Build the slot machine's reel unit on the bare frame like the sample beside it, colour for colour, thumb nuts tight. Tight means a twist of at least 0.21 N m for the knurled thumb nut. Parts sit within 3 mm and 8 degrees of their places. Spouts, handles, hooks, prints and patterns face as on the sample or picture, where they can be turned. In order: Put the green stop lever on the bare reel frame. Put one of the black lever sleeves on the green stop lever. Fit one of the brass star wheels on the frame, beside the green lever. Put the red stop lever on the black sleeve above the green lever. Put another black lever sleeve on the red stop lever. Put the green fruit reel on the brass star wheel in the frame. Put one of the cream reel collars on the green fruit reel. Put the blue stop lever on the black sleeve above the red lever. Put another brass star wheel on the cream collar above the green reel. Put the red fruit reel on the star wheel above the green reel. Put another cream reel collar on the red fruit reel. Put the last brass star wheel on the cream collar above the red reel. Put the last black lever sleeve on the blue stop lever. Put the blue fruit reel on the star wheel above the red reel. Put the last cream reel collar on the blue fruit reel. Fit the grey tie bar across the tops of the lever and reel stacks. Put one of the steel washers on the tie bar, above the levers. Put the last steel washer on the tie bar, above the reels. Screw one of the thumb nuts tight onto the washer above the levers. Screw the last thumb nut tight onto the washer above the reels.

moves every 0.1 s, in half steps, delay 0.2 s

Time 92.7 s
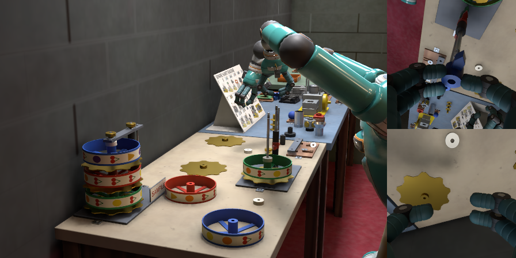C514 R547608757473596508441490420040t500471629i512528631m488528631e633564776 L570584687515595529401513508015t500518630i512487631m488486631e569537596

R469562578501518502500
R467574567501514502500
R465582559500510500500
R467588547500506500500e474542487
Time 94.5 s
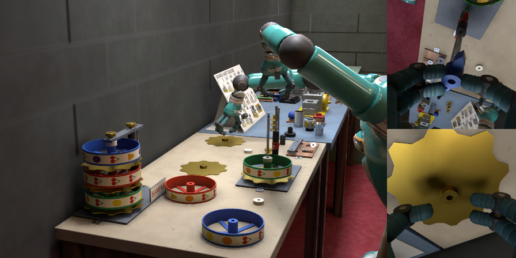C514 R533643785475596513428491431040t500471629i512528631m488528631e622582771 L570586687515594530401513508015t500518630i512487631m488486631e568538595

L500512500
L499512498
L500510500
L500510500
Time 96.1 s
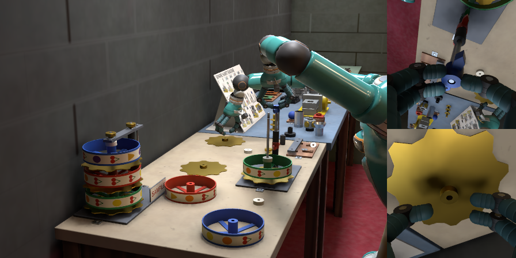C514 R533643785475596513428491431040t500471629i512528631m488528631e622582771 L570595687516593532401514508015t500518630i512487631m488486631e566541594

R491534509 L500544500
R493542507t500505498i500496498m500495498 L500562500
R495534503t500501500i500499500m500498500 L500566500
R500520503t500504499i500496499m500496499 L502558499
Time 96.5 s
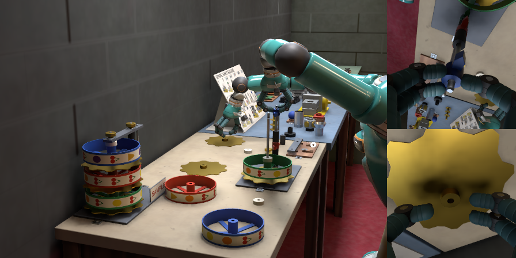C514 R532647786475596513428491431037t500472629i512527631m488527630e620586769 L570601687516594532401514508015t500518630i512487631m488486631e564544594

Rt500499500i500499500m500499500 L500540500e496508501
Rt500498502i500501501m500501501 L500520500
R499502498t500497502m500502501 L500504500
hold
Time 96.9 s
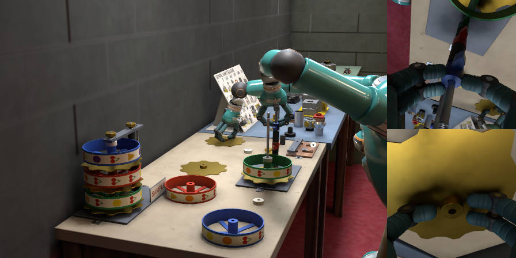C514 R532651786475596514428491431031t500475628i512524630m488524630e620587769 L570612687516593532401514508015t500518630i512487631m488486631e563547594

hold
Rt500503501i500496500m500496500 Lt500489494i500510494m500509496
Rt500505500i500495500m500495500 Lt500496498i500504498m500503499
Lt500501500i500499500m500499500
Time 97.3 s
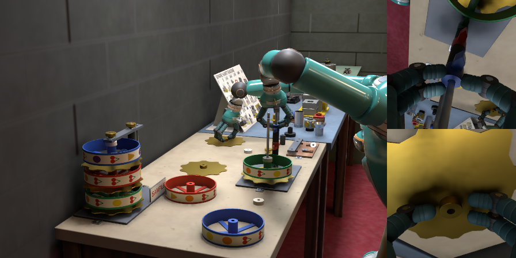C514 R532651786475596514428491431033t500474629i512525631m488525631e620587769 L570612687516594532401514508015t500518630i512487631m488486631e563547594

Ri500495500m500495500 Lt500502500i500498500m500498500
R500504500t500502500i500495500m500495500 Lt500504500i500496500m500496500
Ri500495500m500495500 L500502500t500505500i500495500m500495500
Rt500497500i500496500m500495500 Lt500510501i500488500m500489500
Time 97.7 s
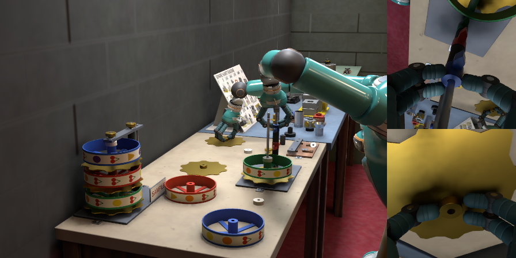C514 R532651786475596513428491431024t500479629i512520630m488520631e620587769 L570612687516594532401514508017t500520630i512486631m488485631e563547594

Ri500499501m500495500 Lt500507500
Rt500499500i500500501m500500499 Lt500504500i500492499
Rt500508497i500496498m500496497
Rt500515493i500491495m500491494 Lt500500499
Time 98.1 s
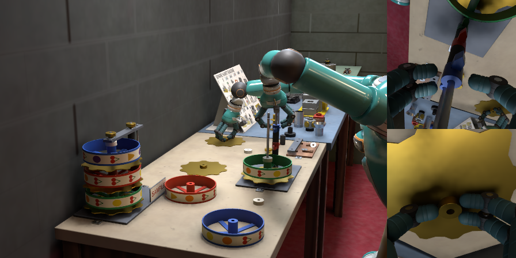C514 R531651786474596513428491431021t500477629i512517630m488515631e620587769 L570612687516594532401514508037t500528630i512475631m488475631e563547594

Rt500518491i500486493m500486493
hold
Rt500517491i500486494m500485493 Lt500499500
Ri500486493
Rm500485492
Rt500517490
R500502500 L500496500
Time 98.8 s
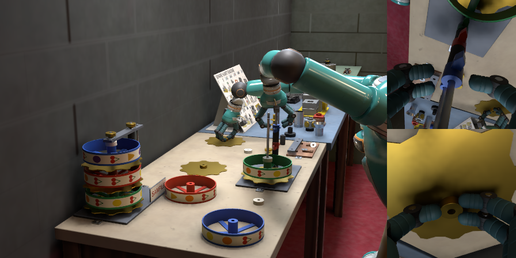C514 R532651786475596513428491431017t500481629i512516630m488515630e620587769 L570612687516594532401514508037t500528629i512473630m488474631e563547594

R500490500 L499474496500498500500
R504472495 L498448484500494500500
R516444481501494502500 L498428462501478502500
R530424466501486502500 L495424440501460502500
R536416447500480500500 L470440433501446502500
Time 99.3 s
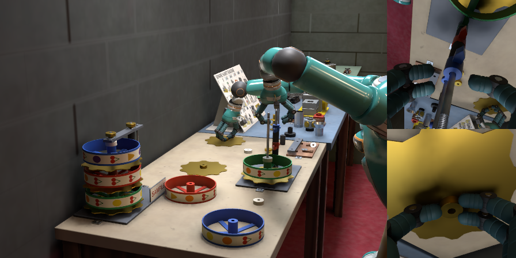C514 R532649786475596513428491431016t500481629i512516630m488515631e620586770 L570607686516593532401514506037t500528629i512473630m488474631e564545592

R533418433500478500500e535454522 L438464436501438502500
R526424423500478500500e524456513 L414490448502440499500e511512450
R523430418499478498500e512462504 L404508458500444500500e500520468
R517434412499478498500e502466496 L400518465501448502500e497516482
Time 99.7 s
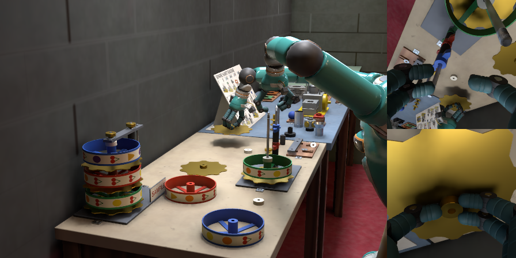C514 R540631773473596510440491421016t500481629i512516631m488515631e630575776 L561594671499593537407513465037t500527629i512473630m488474631e572541574

R514436409500478500500e496470491 L400520470501450502500
R513438408500478500500e491474487 L400524470500450503500
R512438406499478498500e487470482 L400524470500450503500
R513440408499478498500e482470478 L400522470500450503500
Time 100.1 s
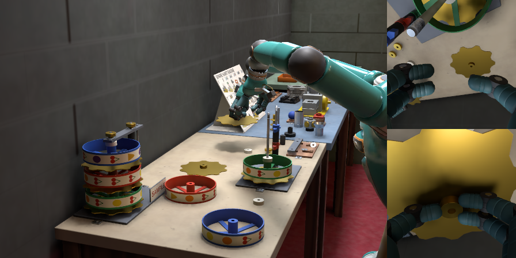C514 R543620757472596506451491413016t500481629i512516631m488515631e630570776 L542597665487593535424514436037t500527629i512473630m488474631e571543572

R512438409498478501500e480468475 L400522470501452504500
R513442410500478500500 L403530466500452503500
R513440408500478500500 L407534462500454503500
R513438408500480500500 L420546456500462503500
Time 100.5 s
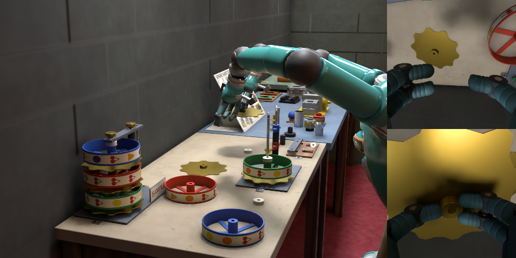C514 R546607737471596501466491406016t500481629i512516631m488515631e627564771 L520602658474592528452513413037t500527629i512473630m488474631e569545574

R513440408499480498500 L433562447501470502500
R512440409499478498500 L452572439501478502500
R512440409500478500500e475468454 L467580435500486503500
R514440409500478500500e477464450 L482584437500494503500
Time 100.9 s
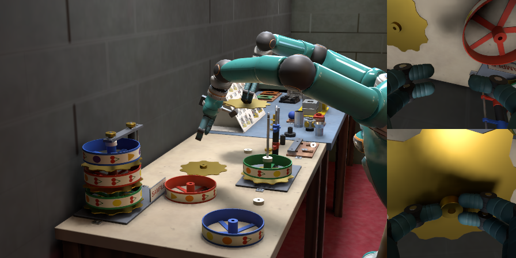C514 R548595717472596497481491402016t500481629i512516631m488515631e621558764 L502612648466592519479512403037t500527629i512473630m488474631e566550576

R514442409500478500500e476466446 L491582438
R515450406500478500500e477470443 L496568449
R516462401500476500500e477474440 L497550461
R521480397500476500500e476484441 L499526481
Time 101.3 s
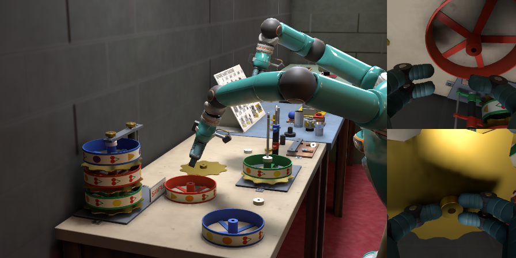C514 R551582698473596492498491400016t500482629i512516630m488515631e615551753 L497629634464592516485512402037t500527629i512473630m488474631e566556569

R522498396500476500500e476494446 L501508494
R525518399497476500500e475504451
R523534408497476500500e477510457
R521538429500482500500
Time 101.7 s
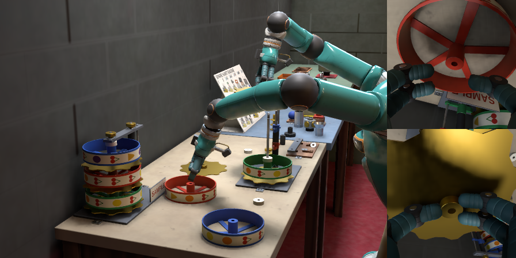C514 R556578673475596487518492402016t500482629i512516630m488515631e609547737 L497636629464592517485512402037t500527629i512473630m488474631e566559567

R516530450500488500500 L500498500
R509516474500494500500
hold
hold
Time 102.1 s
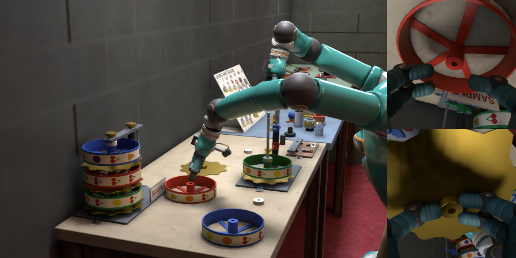C514 R560586659477596484529491405016t500482629i512516631m488515631e606550732 L497636629464592517485512402037t500527629i512473630m488474631e566559567

hold
hold
hold
R501502502499498498500
R501506502
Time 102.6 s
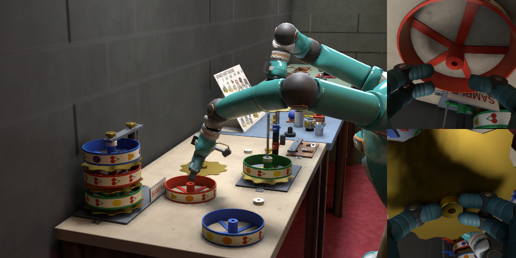C514 R560586659477596484530491405016t500482629i512516631m488515631e606550732 L496636629464592517485512402037t500527629i512473630m488474631e566559567

R500508500499498498500
R500510500500496500500
R501510502
R501508502499498498500
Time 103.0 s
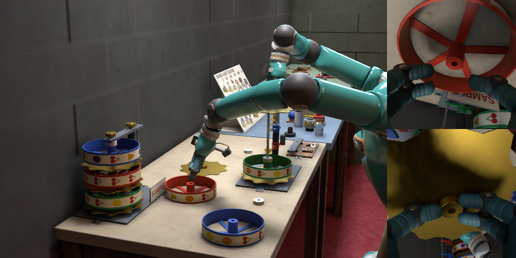C514 R560588659478596483531490405016t500482629i512516631m488515631e605551732 L497636629464592517485512402037t500527629i512473630m488474631e566559567

R503508500
R502508499m500484490
R500508500
R500508500
